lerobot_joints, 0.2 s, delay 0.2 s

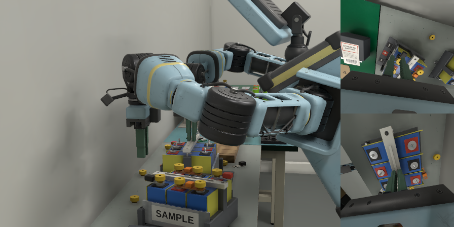R joints 138 12 -99 97 -75 82 -17, 465 8 147, 0 0 -100, 98 18 0, 5. L joints 138 73 -89 109 99 -103 48, 456 404 203, 0 0 -100, 18 -98 0, 16. Torso joints 330. Base. Camera -34 1432 511, 37 -91 -18, -93 -37 -2
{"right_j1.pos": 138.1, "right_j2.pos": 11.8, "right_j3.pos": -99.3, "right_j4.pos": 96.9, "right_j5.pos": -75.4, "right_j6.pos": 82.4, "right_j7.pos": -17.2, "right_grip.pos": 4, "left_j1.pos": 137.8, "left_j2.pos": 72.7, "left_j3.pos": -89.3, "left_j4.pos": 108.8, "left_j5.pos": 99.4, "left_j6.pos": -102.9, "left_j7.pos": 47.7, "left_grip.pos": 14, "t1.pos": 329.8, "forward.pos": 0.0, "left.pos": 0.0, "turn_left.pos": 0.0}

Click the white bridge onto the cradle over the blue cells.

{"right_j1.pos": 136.9, "right_j2.pos": 11.8, "right_j3.pos": -100.2, "right_j4.pos": 97.2, "right_j5.pos": -76.6, "right_j6.pos": 81.4, "right_j7.pos": -16.9, "right_grip.pos": 0, "left_j1.pos": 137.7, "left_j2.pos": 72.7, "left_j3.pos": -89.3, "left_j4.pos": 108.8, "left_j5.pos": 99.4, "left_j6.pos": -102.9, "left_j7.pos": 47.7, "left_grip.pos": 14, "t1.pos": 329.8, "forward.pos": -0.1, "left.pos": 0.0, "turn_left.pos": 0.0}
